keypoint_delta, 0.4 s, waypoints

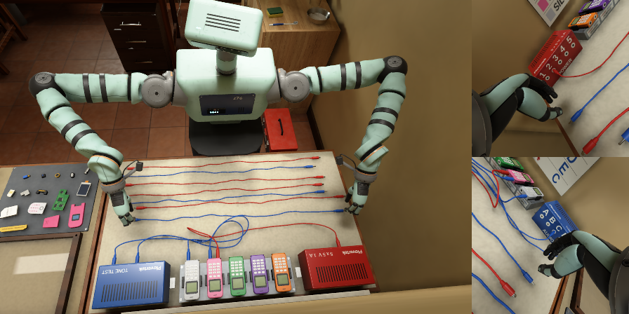R -306 800 255, 0 100 -1, 21 -1 -98, 18, tips 12 24 105, 20 54 105, 5 55 105. L 410 799 297, 1 100 -1, 5 1 100, 18, tips 13 -24 105, 20 -55 105, 5 -54 105. Base. Camera 892, 3 86 51, 100 -4 0

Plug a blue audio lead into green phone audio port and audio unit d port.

R481524505504501498494501506t500500500i500500500m500500500 L504523505493500507504501498t500500500i500500500m500499501 B500500500
